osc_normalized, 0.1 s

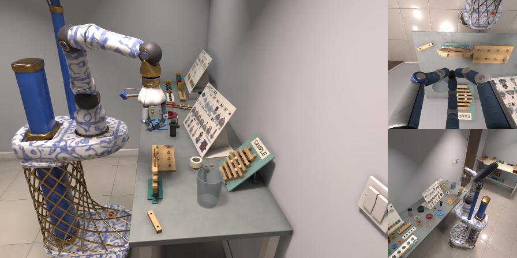R 363 -359 298, 1 -1 -100, 48 87 -1, 12, tips 0 -15 146, 11 7 146, -12 8 145. Base. Camera 376 -1175 701, 15 88 -45, 99 -14 5

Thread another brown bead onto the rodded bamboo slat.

[0.009, -0.026, -0.118, 0.006, 0.012, -0.003, 1.00, 0.000, 0.000, 0.000, 0.000, 0.000, 0.000, 0.000, 0.000, 0.000, 0.000, 0.000, 0.000]
